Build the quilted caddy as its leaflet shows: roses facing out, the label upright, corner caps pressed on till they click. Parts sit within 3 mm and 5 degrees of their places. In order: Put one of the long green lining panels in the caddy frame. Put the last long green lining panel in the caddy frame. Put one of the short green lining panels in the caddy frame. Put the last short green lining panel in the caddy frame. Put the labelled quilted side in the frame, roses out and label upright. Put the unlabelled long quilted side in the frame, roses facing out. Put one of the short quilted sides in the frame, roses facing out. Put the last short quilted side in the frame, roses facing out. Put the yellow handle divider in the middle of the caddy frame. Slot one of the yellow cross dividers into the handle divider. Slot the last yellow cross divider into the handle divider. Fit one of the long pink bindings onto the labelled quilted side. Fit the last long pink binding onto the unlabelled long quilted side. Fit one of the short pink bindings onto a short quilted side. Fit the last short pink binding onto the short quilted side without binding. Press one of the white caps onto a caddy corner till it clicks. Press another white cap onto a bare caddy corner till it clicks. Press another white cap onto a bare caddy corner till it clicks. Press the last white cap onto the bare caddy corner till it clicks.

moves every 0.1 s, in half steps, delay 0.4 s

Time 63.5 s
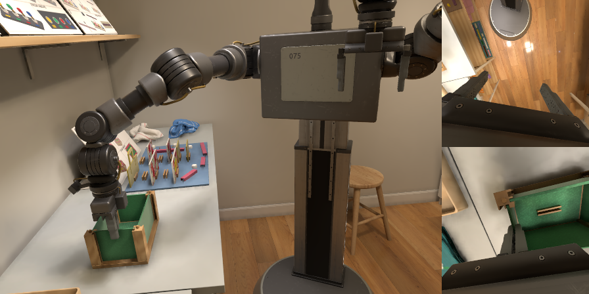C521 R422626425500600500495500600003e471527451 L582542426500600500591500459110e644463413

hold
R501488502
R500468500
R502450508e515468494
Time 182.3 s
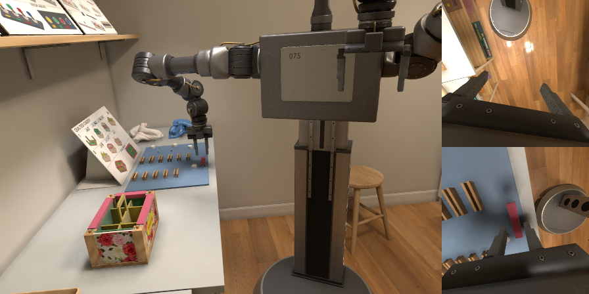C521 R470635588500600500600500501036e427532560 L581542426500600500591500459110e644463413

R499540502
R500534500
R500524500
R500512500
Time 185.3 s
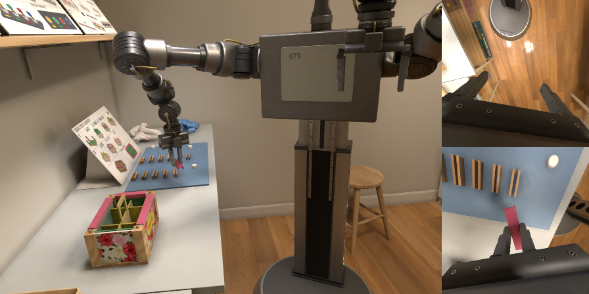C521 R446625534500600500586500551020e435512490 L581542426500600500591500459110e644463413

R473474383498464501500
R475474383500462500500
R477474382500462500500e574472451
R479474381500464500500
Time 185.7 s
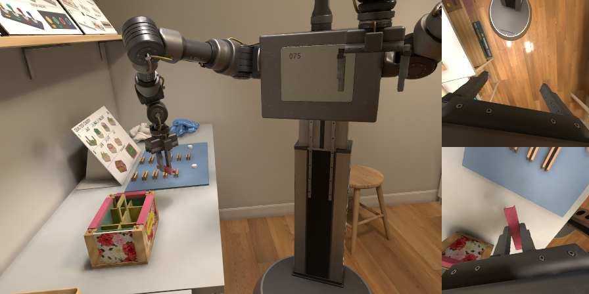C521 R440619511500600500570500571020e452505470 L582542426500600500591500459110e644463413

R477472382498464501500
R477474384498464501500
R477472382498462501500
R477474382500462500500e542510472
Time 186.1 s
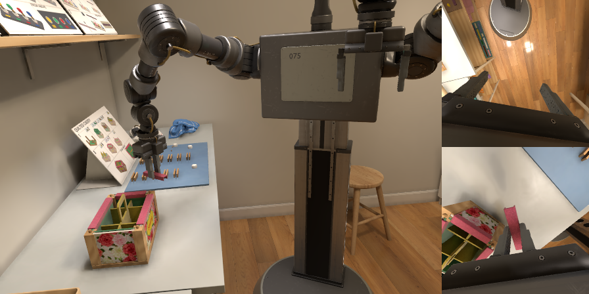C521 R435614488500600500550500587020e467500460 L582542426500600500591500459110e644463413

R479474381500462500500e535514476
R478474380500464500500
R477474382498466501500
R477474384498470501500e498522492
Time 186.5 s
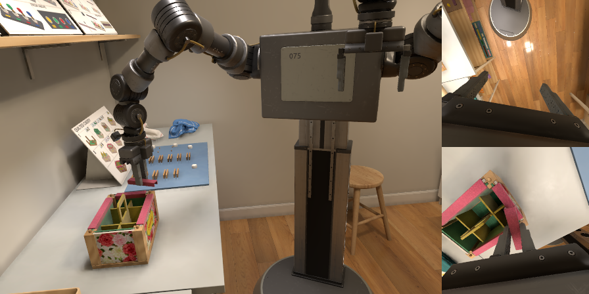C521 R430609465500600500527500596020e476499454 L582542426500600500591500459110e644463413

R476476386498476501500e486530495
R481486397498484501500e477532500
R483500413498492501500e469542502
R489514443498496501500
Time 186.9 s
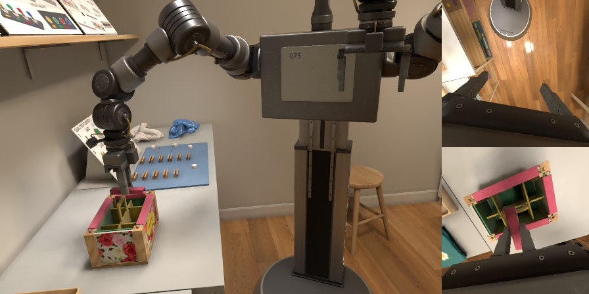C521 R426604442500600500504500600020e479502452 L582542426500600500591500459110e644463413

R492522471
R497518490
hold
R500500500500500500500
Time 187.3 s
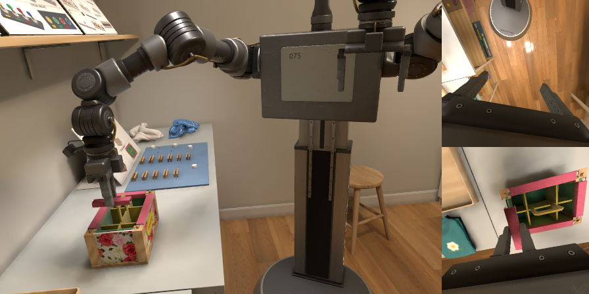C521 R423603426500600500496500600020e476507452 L582542426500600500591500459110e644463413

hold
hold
hold
R501520502
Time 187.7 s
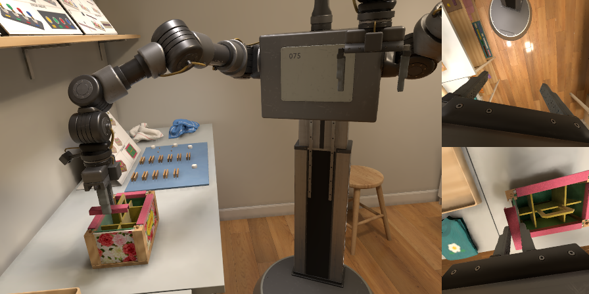C521 R422605423500600500496500600020e474511452 L582542426500600500591500459110e644463413

R501542502e494544493
R501558502501500498500
R498558501
R498546501
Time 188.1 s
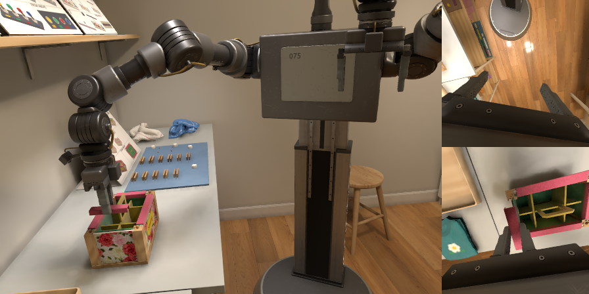C521 R422606423500600500496500600020e473512452 L582542426500600500591500459110e644463413

R498532501
R502518499
R502514499
R502516499
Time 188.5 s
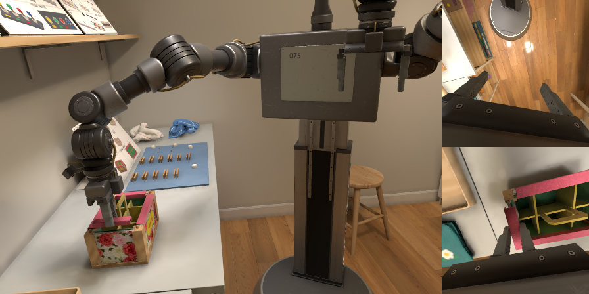C521 R422616423501600501495499600020e472520451 L581542426500600500591500459110e644463413

R500518500
hold
hold
hold
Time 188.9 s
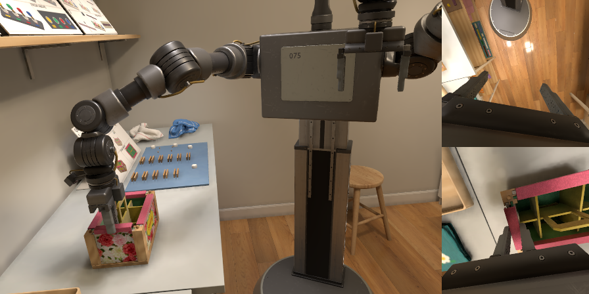C521 R422620423501600500496500600020e471524451 L582542426500600500591500459110e644463413

hold
hold
R500500500500500500520
hold
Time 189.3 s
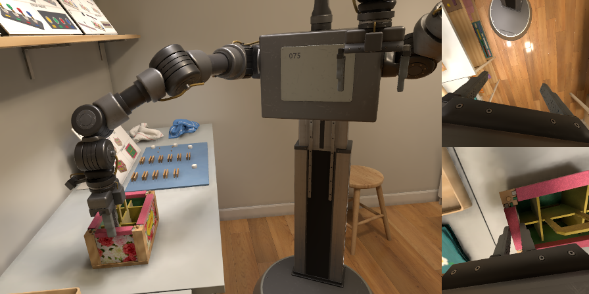C521 R422622423501600500496500600020e471525451 L581542426500600500591500459110e644463413

hold
hold
hold
hold
R501488502
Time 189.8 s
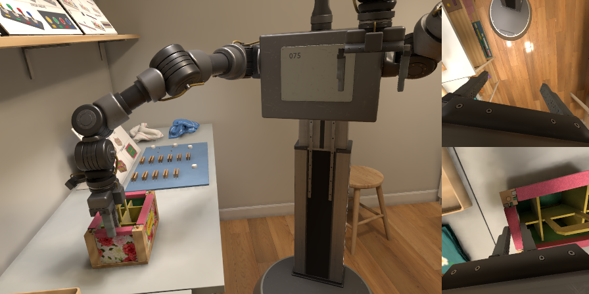C521 R422622423501600500496500600037e471525451 L582542426500600500591500459110e644463413

R501466502
R500440500
R502426501
R503428512
R507446535
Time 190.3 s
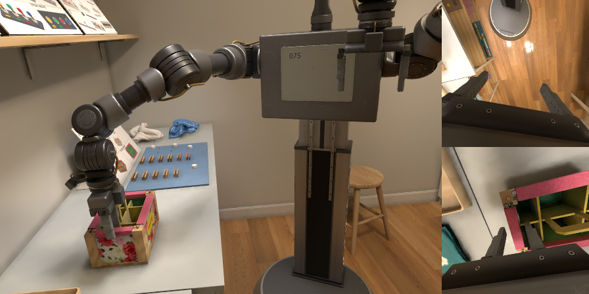C521 R422621423501600500496500600040e471523451 L581542426500600500591500459110e644463413

R513472565
R519496594
R522510612500502500500
R524518622
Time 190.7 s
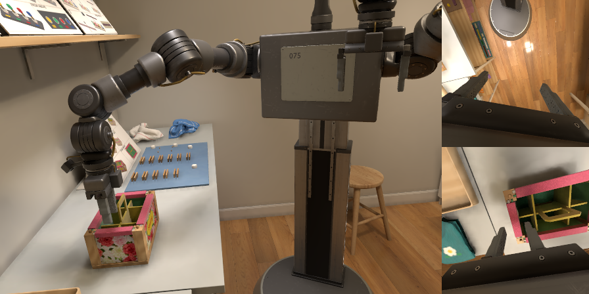C521 R422609424500600500496500600040e473515451 L582542426500600500591500459110e644463413

R524520622
R524522622502502499500
R522522622
R524520620e477508508
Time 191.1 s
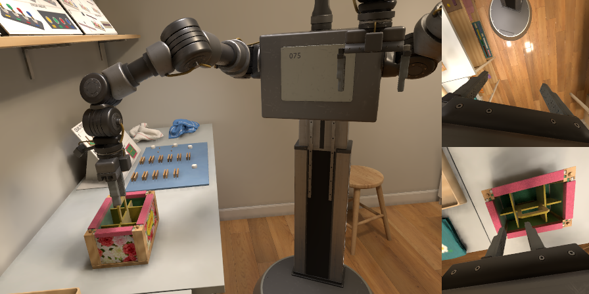C521 R426607443500600500496500600040e481511448 L582542426500600500591500459110e644463413

R524520620500502500500
R524520620
R525520624502504499500
R524520622
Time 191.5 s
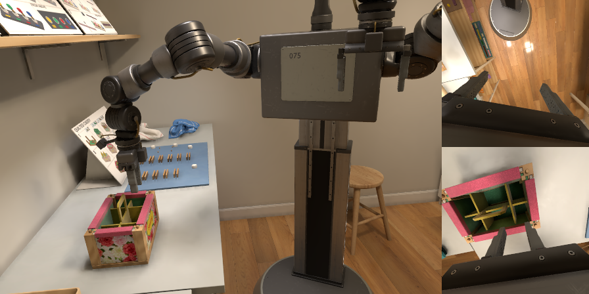C521 R431611467500600500497500600040e480513448 L582542426500600500591500459110e644463413

R524520620
R526522619500502500500
R528520619e411522563
R528520621
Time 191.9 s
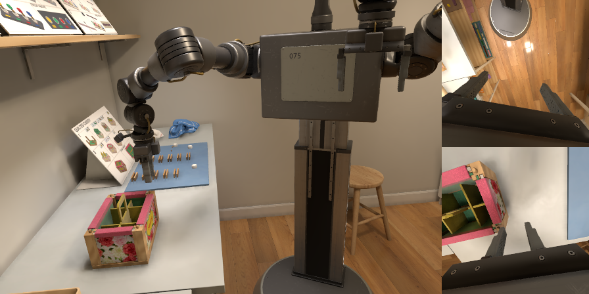C521 R436615490500600500499500600040e470517453 L582542426500600500591500459110e644463413

R530520618502502499500
R532522622
R534520619500502500500
R536520619500502500500e411526633
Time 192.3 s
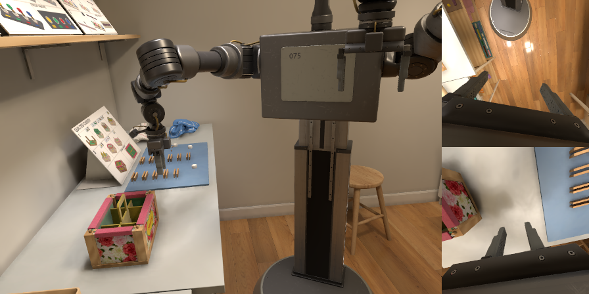C521 R441619513500600500500500600040e453521464 L582542426500600500591500459110e644463413

R535520617500502500500e418504652 Le498498499
R538520618500502500500e433502661
R541520615500502500500e446514663 Le501504504
R543520615
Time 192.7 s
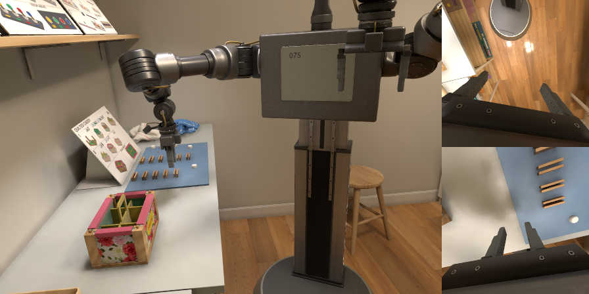C521 R447623536500600500501500600040e435528486 L581542426500600500591500459110e644463413

R537520608500502500500
R533532593
R524534566
R514534538
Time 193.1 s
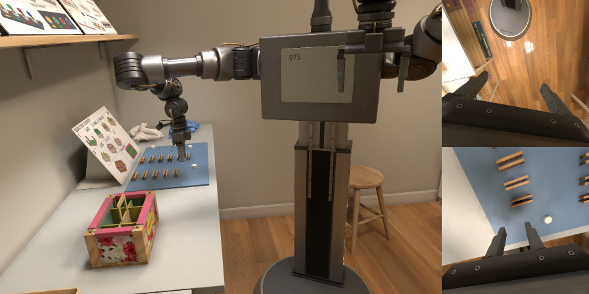C521 R454627559500600500503500600040e424530518 L582542426500600500591500459110e644463413

R504524515
R501512504
hold
hold
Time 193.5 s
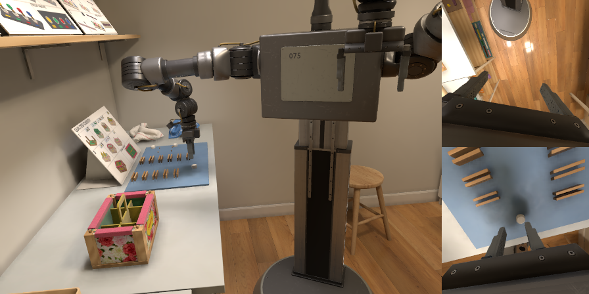C521 R460633576500600499503501600040e423535539 L581542426500600500591500459110e644463413

hold
R500512500
R500524500
R500536500
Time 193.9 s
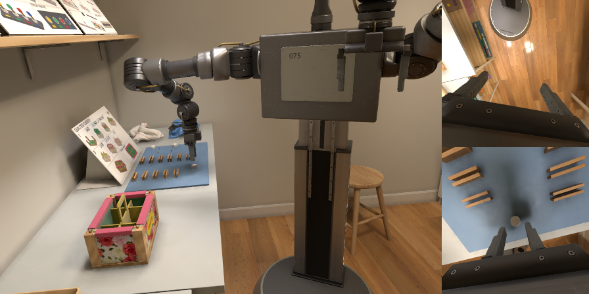C521 R460636577500600500503500600040e423535540 L582542426500600500591500459110e644463413

R500540500
R500534500
R500524500
R500512500
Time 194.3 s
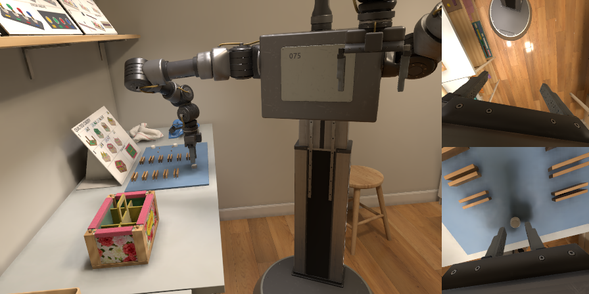C521 R460639577500600500503500600040e423536542 L582542426500600500591500459110e644463413

hold
hold
hold
R500498500500500500460
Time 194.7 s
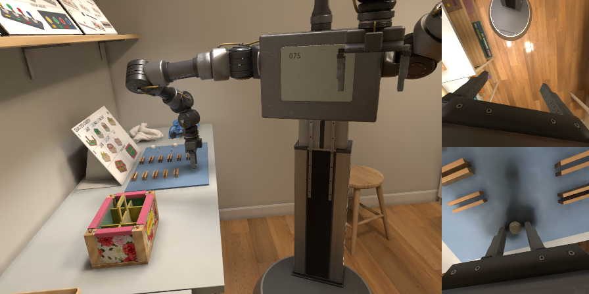C521 R460645577500600500503500600040e424538544 L581542426500600500591500459110e644463413

hold
hold
hold
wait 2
R499490498
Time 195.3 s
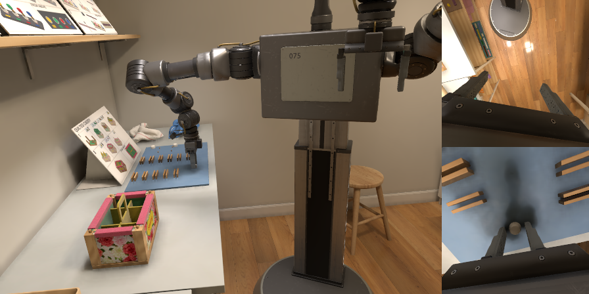C521 R460645577500600500503500600034e424538544 L581542426500600500591500459110e644463413

R498472494
R494454477
R484444448
R474446420
R467452399
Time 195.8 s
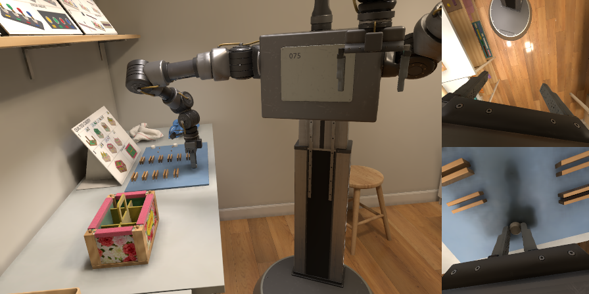C521 R460644577500600500503500600024e424537542 L581542426500600500591500459110e644463413

R465458391
R464458389
R465460393
R467460391500500500500
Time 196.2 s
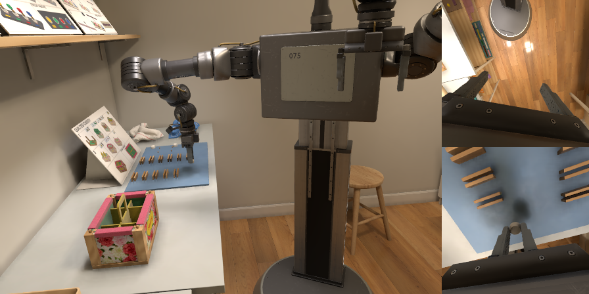C521 R457633566500600500503500600024e424531522 L582542426500600500591500459110e644463413

R468460388
R471460390
R473460389
R474458389
